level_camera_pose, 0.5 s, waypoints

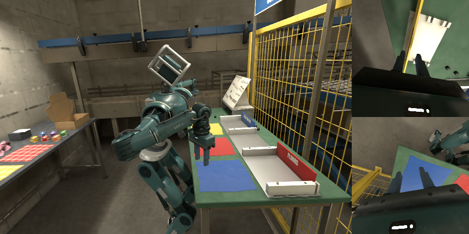R 80 404 660, -1 100 0, -52 -1 86, 46. L 153 428 1838, 0 100 0, 95 0 -33, 28. Base. Camera 559, -2 30 95, 100 7 0
R520601415499600500448499586046 L538607709500600500595500467028 B500500500

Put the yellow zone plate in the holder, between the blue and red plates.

L538627710499600499595500467028
